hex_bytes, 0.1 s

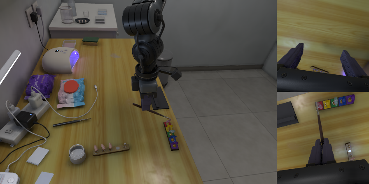R 55 435 467, 6 100 1, 12 0 -99, 7. L 71 424 51, -12 99 -2, 16 0 -99, 94. Base. Camera 540, 4 63 78, 100 -7 0

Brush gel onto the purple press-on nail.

8058097C17F77D97FFE9E800800800800800800000800800800
